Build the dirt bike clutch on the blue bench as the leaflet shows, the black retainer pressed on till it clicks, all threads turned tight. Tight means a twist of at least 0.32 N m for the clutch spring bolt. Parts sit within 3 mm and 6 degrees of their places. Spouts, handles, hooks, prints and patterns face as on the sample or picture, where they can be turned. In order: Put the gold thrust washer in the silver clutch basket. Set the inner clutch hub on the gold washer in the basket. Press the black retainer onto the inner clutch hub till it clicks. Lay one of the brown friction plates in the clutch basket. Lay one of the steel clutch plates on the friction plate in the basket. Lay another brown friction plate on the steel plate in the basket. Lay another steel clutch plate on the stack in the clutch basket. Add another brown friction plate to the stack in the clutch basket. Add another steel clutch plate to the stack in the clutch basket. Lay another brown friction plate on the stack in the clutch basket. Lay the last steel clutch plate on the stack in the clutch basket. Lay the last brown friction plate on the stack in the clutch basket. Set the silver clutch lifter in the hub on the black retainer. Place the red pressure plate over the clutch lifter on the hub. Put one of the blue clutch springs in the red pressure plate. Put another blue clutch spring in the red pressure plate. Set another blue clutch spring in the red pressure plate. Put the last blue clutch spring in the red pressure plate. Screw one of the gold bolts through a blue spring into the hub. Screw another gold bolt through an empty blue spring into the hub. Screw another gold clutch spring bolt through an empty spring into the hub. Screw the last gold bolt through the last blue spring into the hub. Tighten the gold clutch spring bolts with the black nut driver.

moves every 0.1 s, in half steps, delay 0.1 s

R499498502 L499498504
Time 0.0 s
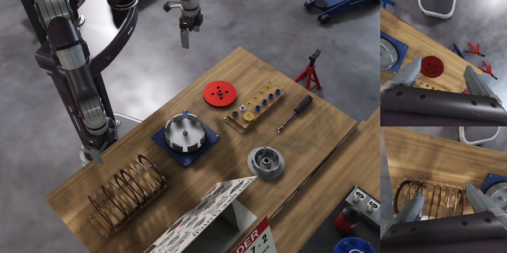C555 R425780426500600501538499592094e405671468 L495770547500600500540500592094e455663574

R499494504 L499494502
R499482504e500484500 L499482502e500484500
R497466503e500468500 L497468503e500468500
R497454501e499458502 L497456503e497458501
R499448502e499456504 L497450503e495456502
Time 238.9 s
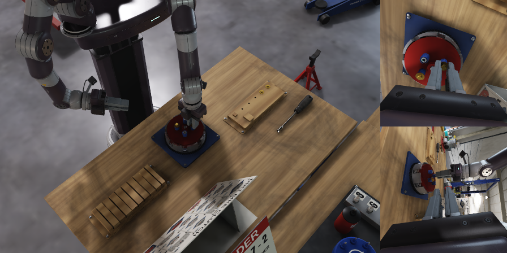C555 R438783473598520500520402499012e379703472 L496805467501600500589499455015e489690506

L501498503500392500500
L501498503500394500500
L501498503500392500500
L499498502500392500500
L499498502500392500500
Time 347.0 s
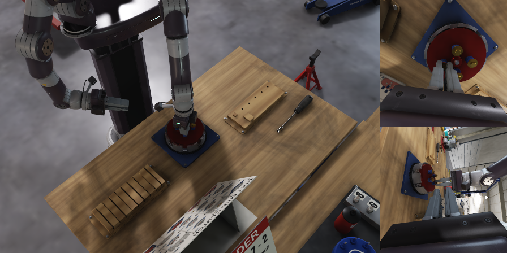C555 R438783473598520500520402499012e379703472 L488806459500600500550500586010e484695503

L499500502500610500500
L499500502500610500500
L499500502499614502500
L501500503499614502500
L501500503500612500500
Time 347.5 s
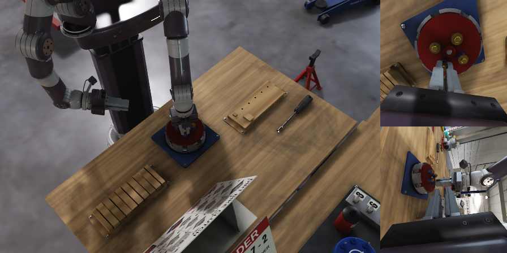C555 R438783473598520500520402499012e379703472 L488806459500600500599500489010e484695503

L501500503500610500500
L499500502500608500500
L501498503500476500500
hold
hold
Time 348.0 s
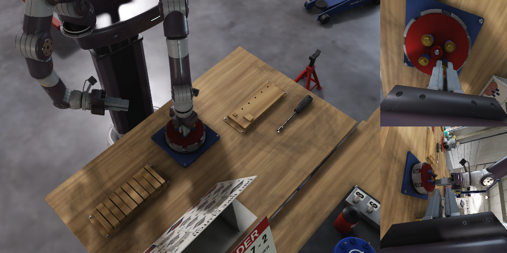C555 R438783473598521500521402499012e379703472 L488806459500600500591500458010e484695503

hold
hold
L501498503500500500510
L501498503500500500505
hold
hold
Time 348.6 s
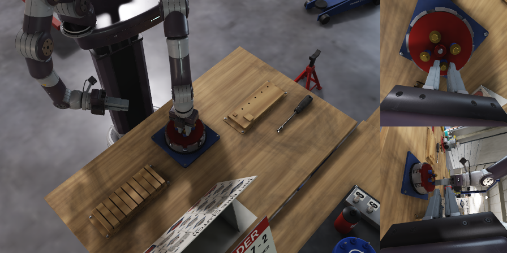C555 R438783473598520500520402499012e379703472 L488806459500600501592500460015e484695503

hold
hold
L499498504498474499500
L499498504498452499485
L499498504498462499500
hold
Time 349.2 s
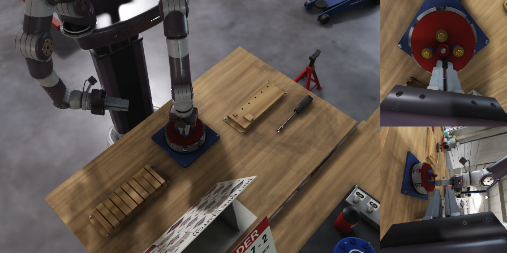C555 R438783473598520500520402499012e379703472 L488806459500600500598500482009e484694504

hold
hold
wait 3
L501498504500520500500
L501498504500540500500
L501498503500546500500
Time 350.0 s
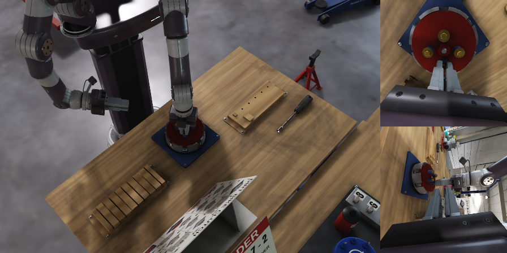C555 R438783473598520500520402499012e379703472 L488806459500600499596500474009e484694504

L501498503500486500500
hold
hold
hold
hold
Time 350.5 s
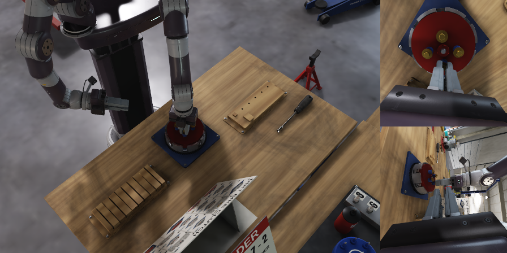C555 R438783473598520500520402499012e379703472 L488806459500600500597500475009e484694504

L501498503498500499510
L501498503498500499509
hold
L499498502
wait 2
L501486503
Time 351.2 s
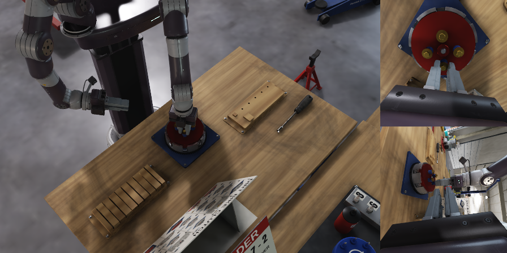C555 R438783473598520500520402499012e379703472 L488806459500600499597500476018e483694504

L501474503
L501468503
L501470504
hold
L499492502
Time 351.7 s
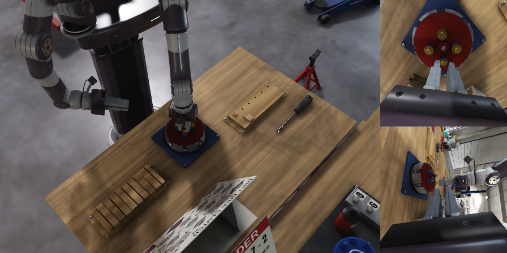C555 R438783473598520500520402499012e379703472 L488799459500600499597499476018e483688505

hold
L501498503
B501501500
B507506500
B518515501
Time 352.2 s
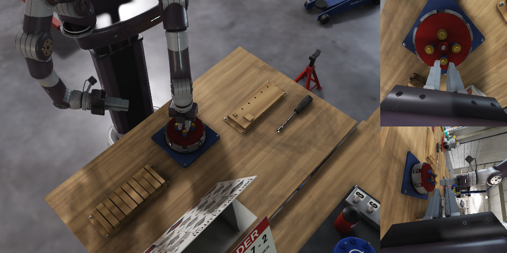C555 R438783473598520500520402499012e381703472 L488799459500600499597499476018e485688504

B530525501
B538531501
B540533501
B538532502
B529525501
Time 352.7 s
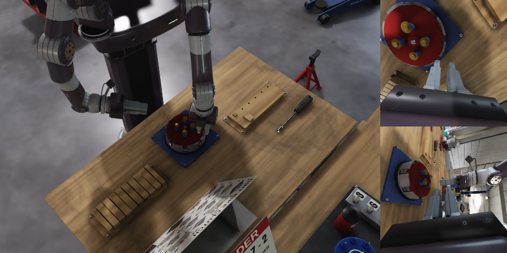C555 R462784467598521500521402499012e405703465 L512800453500600499597500476018e509689498

B518515501
hold
hold
hold
hold
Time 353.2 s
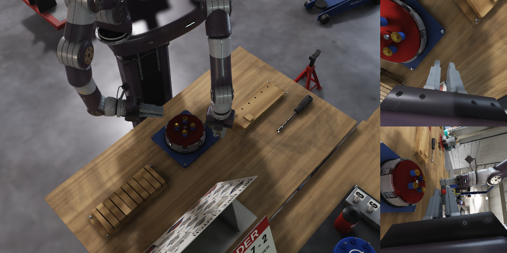C555 R469783465598520500520402500012e410703463 L519799452500600499597499476018e514688497

hold
hold
hold
hold
hold
